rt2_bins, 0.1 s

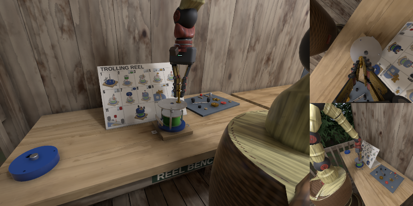R 428 -3 170, -1 3 -100, 90 43 1, 8. Camera 9 408 361, 77 -52 -38, -56 -83 -1

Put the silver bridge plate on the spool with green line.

0 128 128 122 128 128 128 255
